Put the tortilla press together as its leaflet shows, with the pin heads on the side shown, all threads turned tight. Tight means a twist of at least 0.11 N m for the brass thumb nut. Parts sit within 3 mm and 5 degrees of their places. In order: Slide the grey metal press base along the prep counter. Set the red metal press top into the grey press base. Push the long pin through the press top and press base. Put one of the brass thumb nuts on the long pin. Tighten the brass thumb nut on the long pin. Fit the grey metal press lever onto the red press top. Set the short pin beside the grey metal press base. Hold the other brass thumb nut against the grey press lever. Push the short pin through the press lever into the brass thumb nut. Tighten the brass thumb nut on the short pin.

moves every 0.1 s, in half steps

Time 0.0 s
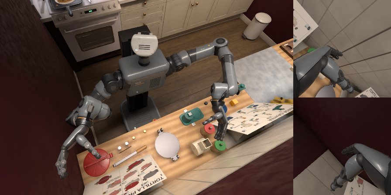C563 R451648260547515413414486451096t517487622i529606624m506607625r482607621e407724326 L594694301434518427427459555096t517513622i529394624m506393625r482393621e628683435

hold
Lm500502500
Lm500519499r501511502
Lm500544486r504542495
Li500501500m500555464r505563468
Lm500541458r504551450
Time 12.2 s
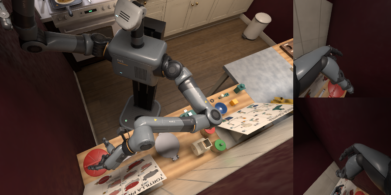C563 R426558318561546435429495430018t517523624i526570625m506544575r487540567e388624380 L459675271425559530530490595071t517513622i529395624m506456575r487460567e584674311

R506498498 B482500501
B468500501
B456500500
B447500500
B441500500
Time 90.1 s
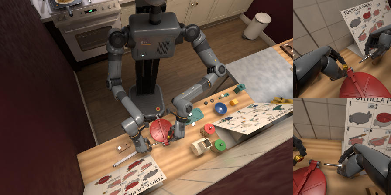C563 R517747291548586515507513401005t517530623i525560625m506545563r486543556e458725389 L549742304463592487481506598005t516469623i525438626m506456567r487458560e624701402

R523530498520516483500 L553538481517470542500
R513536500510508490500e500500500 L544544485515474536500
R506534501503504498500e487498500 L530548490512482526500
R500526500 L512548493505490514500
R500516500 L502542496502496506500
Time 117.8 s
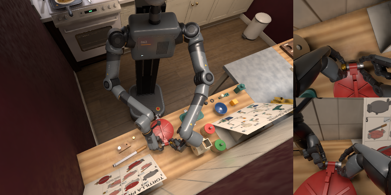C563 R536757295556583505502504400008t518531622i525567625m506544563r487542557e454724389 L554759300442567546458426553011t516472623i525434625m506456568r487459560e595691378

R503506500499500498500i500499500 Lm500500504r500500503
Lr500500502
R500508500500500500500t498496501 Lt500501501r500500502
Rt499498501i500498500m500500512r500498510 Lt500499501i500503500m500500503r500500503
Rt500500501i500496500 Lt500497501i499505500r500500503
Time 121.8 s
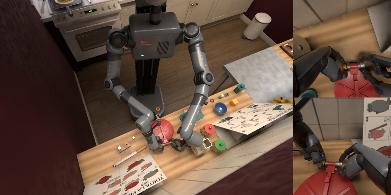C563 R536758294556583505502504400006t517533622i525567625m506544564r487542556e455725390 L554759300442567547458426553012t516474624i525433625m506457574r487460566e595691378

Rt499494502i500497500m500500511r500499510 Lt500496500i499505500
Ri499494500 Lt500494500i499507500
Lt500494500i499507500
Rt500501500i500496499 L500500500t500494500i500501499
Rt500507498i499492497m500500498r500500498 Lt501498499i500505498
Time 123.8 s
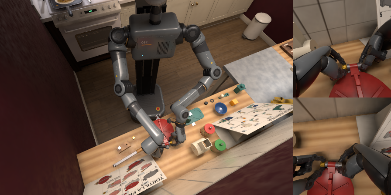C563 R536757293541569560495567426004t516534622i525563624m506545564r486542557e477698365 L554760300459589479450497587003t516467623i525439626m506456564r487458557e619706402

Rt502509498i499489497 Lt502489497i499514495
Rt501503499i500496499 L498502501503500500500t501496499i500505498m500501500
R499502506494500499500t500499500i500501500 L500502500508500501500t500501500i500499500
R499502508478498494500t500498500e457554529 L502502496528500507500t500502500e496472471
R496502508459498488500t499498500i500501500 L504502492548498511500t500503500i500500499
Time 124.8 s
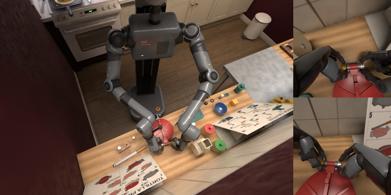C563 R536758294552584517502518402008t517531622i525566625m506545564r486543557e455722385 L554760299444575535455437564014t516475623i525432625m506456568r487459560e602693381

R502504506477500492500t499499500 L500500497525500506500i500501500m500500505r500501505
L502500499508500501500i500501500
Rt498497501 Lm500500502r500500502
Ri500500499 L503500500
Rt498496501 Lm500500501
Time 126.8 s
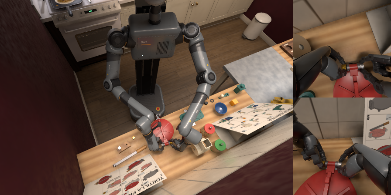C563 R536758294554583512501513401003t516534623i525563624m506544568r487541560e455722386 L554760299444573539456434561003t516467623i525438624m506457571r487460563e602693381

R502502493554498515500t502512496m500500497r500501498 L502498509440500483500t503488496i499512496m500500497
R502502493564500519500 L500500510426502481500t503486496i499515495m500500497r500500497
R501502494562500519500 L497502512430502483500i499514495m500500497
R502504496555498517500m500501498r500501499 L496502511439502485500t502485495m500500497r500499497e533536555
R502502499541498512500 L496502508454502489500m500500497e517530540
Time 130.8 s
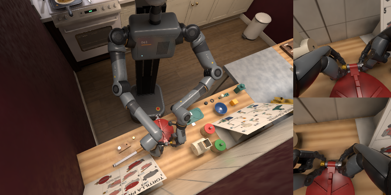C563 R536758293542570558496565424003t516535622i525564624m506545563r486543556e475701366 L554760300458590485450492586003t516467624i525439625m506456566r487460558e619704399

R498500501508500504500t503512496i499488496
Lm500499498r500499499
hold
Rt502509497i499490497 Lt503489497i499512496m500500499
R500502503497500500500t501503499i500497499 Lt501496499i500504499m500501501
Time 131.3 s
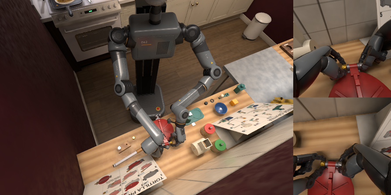C563 R536757293541568560495568427003t516535622i525565624m506545563r486543556e477698365 L554760300459589480450497587004t516467623i525438625m506455563r487458557e619706401

R498502504493500498500t500499500i500501500 L500502500507500502500t500501500i500499500r500501501
R499502506478500494500t500499500i500501500e456554528 L502502496528500507500t500502500i500499500m500500501e496472471
R498500504457500489500t500498500i500501500 L504502492548500511500t500503500i500499500
R496500505441500484500e421594571 L506500488566498515500t499504500i500499499e459468441
R496500508430500480500 L505500486578500521500t499507500i500496499m500500502r500500501e430470430
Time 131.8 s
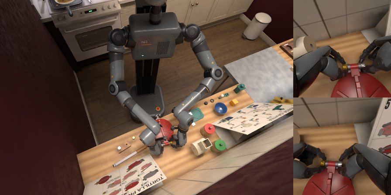C563 R536758294546580539499545411007t516533622i525567624m506545563r486543556e465713374 L554760300452587508451466580008t516470624i525436625m506455564r487459558e615700392

R499500508437500479500i500499500 L501498492573502521500t500505500i500497500m500501505r500501505
R500500507448500484500i500498500 L500496493558500517500t501504500m500501507r500501506
R500502507462500489500 L499500496543500511500t501501500m500500507r500501506
R501500504477500492500 L499500498524500505500i500501500m500500505r500500504
Lt500499500m500500503
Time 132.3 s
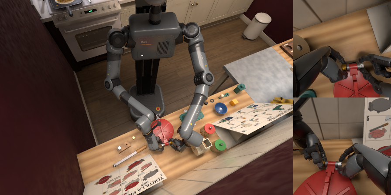C563 R536758294555583506503505400005t516534622i525566625m506545563r486543556e455725389 L554759299441567546459426554014t517475623i525433625m506456573r487460565e595692378

Rt499499501i500498500 L503500500r500499502
L504500499500500500500m500500501
R501502502t499498501
Ri500498499
Rt502499500i500496499m500499512r500497510 Lt500497500i499505500
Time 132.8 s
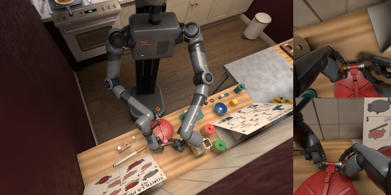C563 R536758294556583505503504400005t515534622i525566625m506545563r486543556e455725390 L554759300441566547458426553013t517474623i525434625m506456575r487459567e594692378

Rt502505499i499491498m500499509r500498508 Lt500496500
Rt502511497i499486496m500500504r500499503 Lt500496500i499506500
Rt502512496m500500497r500500497 Lt500496500i500501499
Rt502513496i499486495r500500497 Lt500496500
Rm500500497r500500497 Lt501500500i499504499
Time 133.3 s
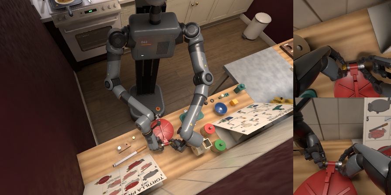C563 R536758294556583505503504400002t516535622i525564624m506544569r487540561e455725390 L554760299441567546458426553007t517469624i525436625m506456575r487459567e594692378

Rm500500497r500501497 Lt501495498i499511497m500500499r500500499
Ri499487496m500500497 Lt501489497i498517495m500500497r500500497
R501500502504500502500 L501500502493500498500t501486496i498518494
R502500499520500507500m500501498r500501498 L500498503477500492500t502486496m500500497r500500497
R502500496534500509500t502512497m500501498 L499496506460500490500i499516494m500500497r500500497
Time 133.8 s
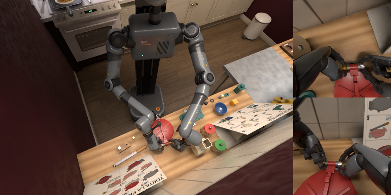C563 R536758294555583507502507400002t516535622i525564624m506544565r487541558e456723387 L554760299443569543457429556004t516469623i525440625m506456572r487459564e599693380

R501502494548500514500t502508498i499490497r500501499 L499496508445500486500m500500497r500500497
R501502492563500518500t502504499i500495499 L498500511428500481500m500500497r500500497
R501504492567500520500t502506498i500494498 L497500512426502481500
R501504494558498517500t502508498i500493498 L495502514434502485500m500500497r500499497
R500502497545498514500t502510497i499491497e569410446 L496504511446502488500
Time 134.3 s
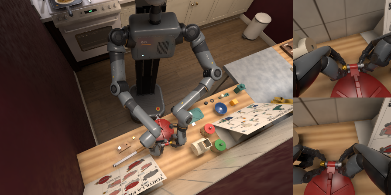C563 R536758294543573553497559420004t516534623i525564624m506545564r486543557e472706369 L554760300457590492450484585004t516469623i525440625m506456567r487459559e617703398

R499498498524500509500t502512496i499489497 L496502508470500493500m500500497r500499498
Rt502512496i499487496
Rt503513496i499486496 Lm500499498r500499499
Rt503512496
Rt502508497i499490497 Lt502491498i499512496
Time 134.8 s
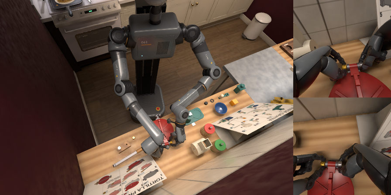C563 R536758293541568560495568427003t515535622i525565625m506545564r486543557e477698364 L554760300459589480450497587004t516468623i525439625m506455564r486458557e618707402

R498500504497500500500t501502499i500497499 L500502503503500500500t501498499i500504499m500501500
R498502504492500499500t500499500i500501500 L500502500510500503500t500501500i500499500m500501501r500501501
R499502506475500494500t500499500i500501500e453558530 L502502496528500507500t500502500e494472469
R496500505456500488500t500498500i500502500 L504502492550500513500t500503500i500500499
R495498506441500481500i500501500 L506502488568498517500t500504500i500499499
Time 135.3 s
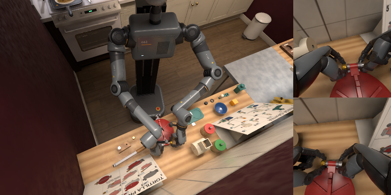C563 R536758294543574551497558419006t515533622i525567625m506545564r486543557e468708370 L554760300456589492450483585005t517468622i525436626m506456564r487458558e617702396

R496500508433500480500t500499500 L503500488577500520500t499505501i500497500
R499500508440500483500t500498500i500499500m500500501r500500501 L500496490569500519500t499504500
R500500507451500484500t500496501m500499503r500499503 L500498493556500515500t500503500
R502504506460500487500t500496501i500498500 L502500496544500512500t501500500i500499500m500500505r500501504
R502504506477500492500t500495501 L500500497525500506500m500500506r500501505
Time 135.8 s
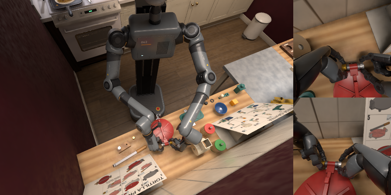C563 R536758294555583507502507400006t516532622i525566625m506544566r487542559e454723388 L554760300442568544458428556013t516474623i525433625m506456566r487459559e598692379

Rt500494501 Lm500500506r500501506
Rt499493501 L503500500t500500501m500500505r500500505
Rt499492501 Lm500500504
Lr500500502
Rt499491502
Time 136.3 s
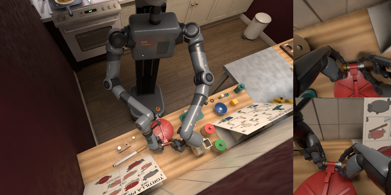C563 R536758294556583505503504400006t516532622i525566625m506544567r487542559e454724389 L554759299442567546458426553013t517474624i525433625m506457574r487459566e595691378

Rt500490502m500500506r500499505 Lt500498500i500503500m500500501
Rt501493502i500496500m500500508r500499507 Lt500494500i499507500
Rt501494502r500499506
Ri500498500 Lt500494500i499507500
Rt501500501i500496499 Lt500498499i500504499
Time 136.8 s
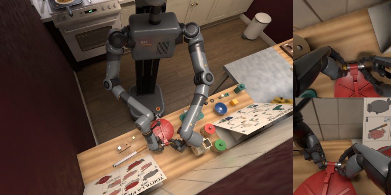C563 R536758294556583505503504400005t516532622i525564625m506544574r487540566e454724389 L554760299442567546458426553005t517469624i525438626m506457575r487460566e595691378

Rt501506499i499490497m500500497r500500497 Lt500493498i499510497m500500499r500500499
Rt502511497i499485495 Lt502487496i499515494m500500497r500500497
Rt501510497m500500497r500500497 Lt502484495i499518493
R502502503t502512497i499484495m500500497r500500497 Lm500500497r500500497
R501502502512500503500m500500497r500500497 L501498502485500496500m500500497r500500497
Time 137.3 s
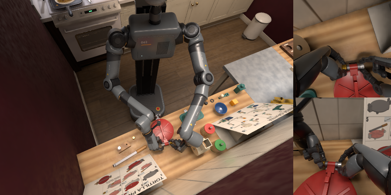C563 R536758294556583505502504400003t516534622i525563625m506544571r487540563e454724389 L554760299442567546458426553004t516468623i525439625m506456572r487460563e595691378

R502502499529500508500m500500497r500500497 L501496504466500491500m500500497r500500497
R503502498541500512500 L502496509453500487500m500500497r500500497
R504502495555500517500m500500497r500501497 L500498510438500484500
R502504493564500519500 L498500511426502481500m500500497r500499497
R501504494563500518500 L497500512430502483500
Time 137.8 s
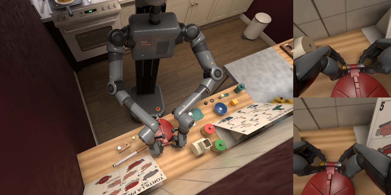C563 R536758293546578543498550413003t516533623i525562625m506544566r487541558e464712374 L554760300454589503451472583004t516468624i525440625m506456567r487459558e615699392

R500504497555498517500t502512496m500501498r500501499 L497502512439502485500m500500497e532536556
R500502500538498511500 L497502510457500489500r500499499e514528539
L498502507479500496500e506516521
R499500506504500502500 Lt503485495m500499499r500499499
hold
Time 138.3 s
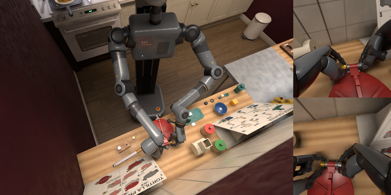C563 R536757293541568561495568427003t516534622i525563625m506545564r487542557e478698365 L553760300459589480450497587003t516467623i525439625m506456564r486458557e619704400

hold
hold
R499502506497500500500t501506498i499492497 Lt501493498i499509497
R499502506492500499500t500499500i500499500 L500502500506500501500t499500500i500501500
R499502508476498495500i500501500 L502502496528500507500t500501500i500499500
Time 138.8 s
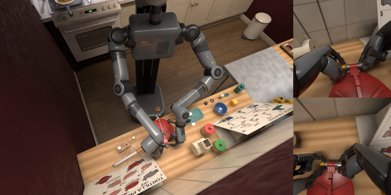C563 R536758293541570559495566425004t516533622i525564625m506545564r487542557e476700366 L553760300459589481450495587004t516467623i525437626m506455564r486457556e619704400

R499500508459498488500t500498500i500501500e433582550 L504500492548500511500t500502500i500499500
R498500507442500483500t500498500i500501500 L506500488566498515500t500503500i500499499e458470444
R498498507430502480500t500497500i500501500 L506500488577498520500t499504500i500498499e431472431
R499498508436500481500i500502500 L501500492573500521500t500505500i500496500m500501504r500501504
R499500508448500484500t500498500m500500501r500500501 L500496493558500517500t500505500i500497500m500501507r500501505
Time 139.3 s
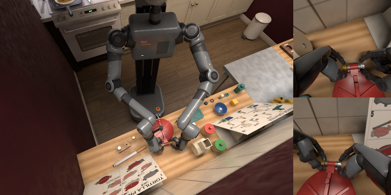C563 R536757294552584516502518402009t516530622i525567626m506545564r487542557e458720383 L554760300444575535455437564012t516473623i525434625m506456566r487458559e606696385

R500504507460500487500t500498501 L501498494544500512500t501502500m500501507r500501505
R502506506477500492500t499497501 L500500497525500506500m500500506r500501505
Lm500500504r500501505
Rt498496501 L504502499
Rt497495501 Lm500500502r500500502
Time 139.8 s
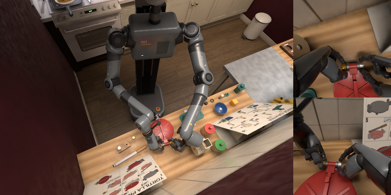C563 R536757294556583505502504400008t517531622i525568625m506545565r487542558e455725390 L554759300441566546458426553013t517474623i525433625m506457574r487460566e595691378

hold
Rt497494501
Rt500497502i500494500m500499510r500498509 Lt500497501i499505500
Rt500500501i499493499 Lt500496501
Ri499493499 Lt500496500i499506500
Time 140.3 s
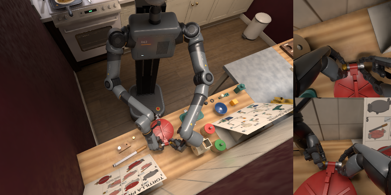C563 R536758294556583505502504400004t517533623i525564625m506543574r487540566e455725390 L554760299441567546458426553009t517472624i525437625m506457575r487459566e595691378

Rt500497501i500496499 Lt500494500i500500499
Rt500504499i499491497m500500499r500500499 Lt500494500
Rt501509497i499485495m500500497r500500497 Lt500499500i500502500
Rt501512496i498483494 Lt501496498i499510498m500500499
Rm500500497r500500497 Lt502490496i499516495m500500497r500500497
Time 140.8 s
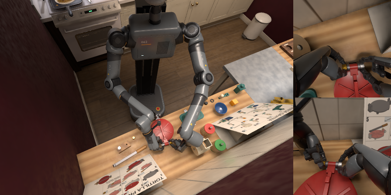C563 R536758294556583505502504400003t516534622i525563625m506544572r487540564e455725390 L554760299441567546458426553005t517468624i525438625m506457574r487459566e595691378

R501502502506500501500m500500497r500500497 L500500500493500498500t502485495i499518493
R500502500520500507500m500500497r500500497 L500498503477502492500i499516494m500500497r500500497
R500502497536500511500 L499496506460502490500m500500497r500500497
R501504494548500514500m500500497r500500497 L500498507444500485500m500500497
R500504493562500519500 L500500510428500481500m500500497r500500497
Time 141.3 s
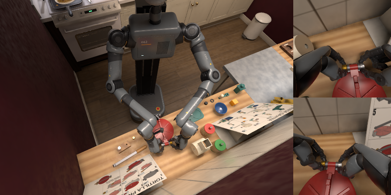C563 R536758294550582529500533406003t516533622i525562625m506544568r487540560e460719381 L554760299450584520452454575004t516469623i525440624m506457569r487459561e609696386

R498504494566500518500 L497498512426500481500
R499506496559498516500t503512496i499485495m500500497r500501498 L497500512434502485500m500500497r500499497
R499504498546498515500e570410443 L496502511448502487500
R497502502526500511500 L496502508470500493500m500500497r500499498
Rm500501499r500501499
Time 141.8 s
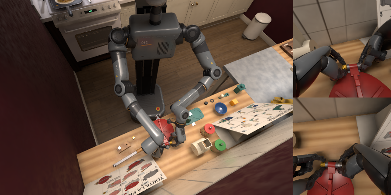C563 R536758293541569560495567426003t516533622i525562625m506544564r487541557e477698365 L554760300459589480450496587003t516468623i525439625m506457566r487458558e619706401

hold
Lm500499499r500499499
Rt501508498i499489497r500501500 L500502503t502490497i499511496
Rt501502499i500497499r500500501 L500502503503500500500t501497499i500503499m500500501
R498502507493498498500t500499500i500501500r500499500 L501502502508500501500t500501500i500499500m500501501r500501501e500486490
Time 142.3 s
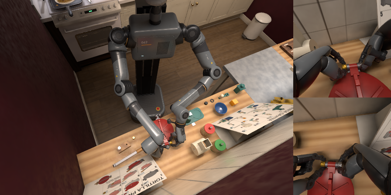C563 R536757293541569560494567426005t517533622i525564625m506545564r487542557e477698365 L554760300459589481450495587004t516467623i525437625m506456565r486457557e619706401

R499502508474498492500t500498500i500501500r500499500e452560533 L502500496528500507500t500502500
R496502508456500488500t499498500i500501500 L504500492550500513500t500503500i500500499
R495500506441502484500t499497500i500501499 L504500489568500517500t499504500i500499499
R498498507433502480500t500498500 L503500488576500518500t499505501i500497500
R499498508438500481500i500501500 L500496490569500519500t499504500
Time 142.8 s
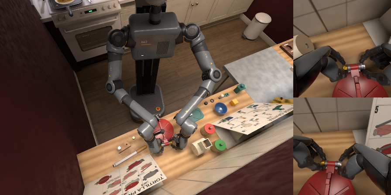C563 R536758294550583524501527404009t517530622i525567625m506545564r487542557e460717379 L554760299447580527454446570010t516473623i525435625m506457565r487458558e611696387

R500500507449500485500 L500496493558500517500
R500502507460500487500 L500500497544500512500t501501500m500500503r500501503
R502504506477500492500 L500502500524500505500m500500506r500501505
Rt498498501 L502502499m500500506r500501506
Lm500500505
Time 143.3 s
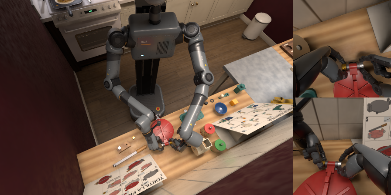C563 R536758294555583505502504400007t517533622i525567625m506545564r487542557e454724389 L554759300442567547458426553012t516474623i525434625m506457571r487460563e595690378

Rt498496501
Rt498495501 Lm500499502r500500502
Rt499492502i500498500m500499506r500499505 Li500501500m500499502r500500503
Rt500493502i500494500m500499511r500499510 Lt501495500i500505500
Rt500494502
Rt500496501i500498499 Lt500496500i499505500
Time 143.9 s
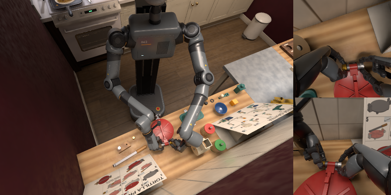C563 R536758294556583505502504400005t517532622i525565625m506543572r487540564e454724389 L554760299442567546458427553009t517472623i525436625m506456574r487460567e595690378

Rt500502500i499494498m500500501r500500501 Lt500497500i500500499
Rt501508498i499488496m500500497r500500497 Lt500501500i500502499
Rt501511497i499485495 Lt501495499i500508498m500500499r500500499
Ri499485495m500500497r500500497 L500498500501500502500t501489497i499514496m500500497r500500497
Rt502511497i499484495m500500497r500500497 Lt501490497i499512496
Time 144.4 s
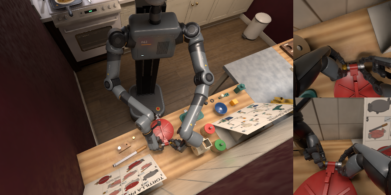C563 R536758294556583505502504400003t517533622i525563625m506544572r487540564e454724389 L554760299442567546458427553006t517469623i525439625m506456574r487460566e595690378

R501502502512500503500i499485495m500500497r500500497 L500498503485500496500m500500497r500500497
R502502499529500508500m500500497r500500497 L501496504464500489500m500500497r500500497
R502502496541500512500 L500496507452500486500t502490497i499511496m500500497r500500497
R501502494554500515500m500500497r500501497 L500498510438500484500t501495499i499507498m500500497r500500497
R500504493563498518500 L498500511427500482500t501492498i499509497m500500497r500500497
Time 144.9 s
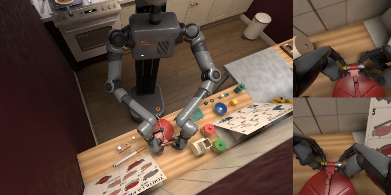C563 R536758294550582529500533406003t517533622i525563625m506544567r487541559e460717379 L554760300450584520452453574005t516469623i525439624m506456568r487460561e611696388

R501504494562498519500 L497500512430502483500t501490498i499510497m500500497
R502504499555498517500t501512496m500501498r500501498e579410436 L497502512439502485500t502488497i499512496m500500497r500499498
R500502500538500511500 L497504510457502489500t502487496i499514495m500500497r500499498
L498502507479500496500t502486495i499515494m500499498
R498500504504500502500 L498502504t502486496i499516494r500499499
